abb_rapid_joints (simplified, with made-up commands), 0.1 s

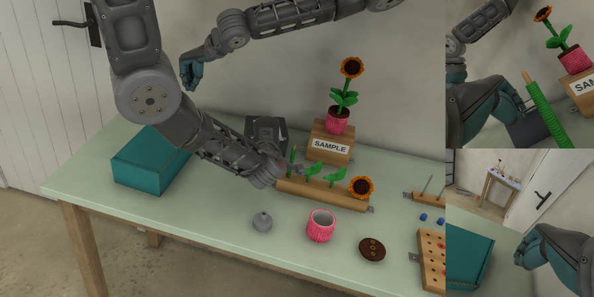R joints 36 30 -86 97 4 -48 61, 429 -1 959, 5 4 -100, 87 49 6, 0, tips 15 43 124, 21 53 125, 4 50 125, -13 51 122. L joints 6 -2 -96 48 -96 -63 136, 247 -165 870, 59 -40 -70, -65 29 -71, 1, tips 15 -36 124, 21 -50 125, 4 -53 125, -13 -52 122. Torso joints 629. Base. Camera -440 314 1452, 71 -35 -61, -40 -91 5
T_ROB_R: MoveAbsJ [36.4,30.1,-85.8,96.9,4.4,-47.7,61.3], v10, fine, tool0;
T_ROB_R: g_MoveTo 0.0;
T_ROB_R: Set_thumb [14.9,42.5,123.9];
T_ROB_R: Set_index [21.3,52.7,124.9];
T_ROB_R: Set_middle [4.0,49.8,124.9];
T_ROB_R: Set_ring [-12.7,51.3,121.8];
T_ROB_L: MoveAbsJ [5.8,-2.3,-95.6,48.0,-95.7,-62.8,136.5], v10, fine, tool0;
T_ROB_L: g_MoveTo 0.9;
T_ROB_L: Set_thumb [15.0,-36.0,123.7];
T_ROB_L: Set_index [21.2,-50.5,124.5];
T_ROB_L: Set_middle [4.4,-53.3,124.6];
T_ROB_L: Set_ring [-12.9,-51.5,121.9];
Set_torso [629.2];
Set_base [0.0,0.0,0.0];

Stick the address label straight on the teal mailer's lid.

T_ROB_R: Set_thumb [15.7,47.3,123.2];
T_ROB_R: Set_index [20.8,49.8,124.2];
T_ROB_R: Set_middle [4.1,49.5,124.4];
T_ROB_L: MoveAbsJ [6.1,0.1,-94.6,53.7,-94.5,-61.7,133.0], v300, fine, tool0;
T_ROB_L: g_MoveTo 0.0;
T_ROB_L: Set_thumb [16.0,-43.0,121.8];
T_ROB_L: Set_index [20.2,-44.9,123.0];
T_ROB_L: Set_middle [4.4,-51.2,123.9];
T_ROB_L: Set_ring [-12.0,-48.9,121.3];
Set_base [-0.1,-0.1,0.0];
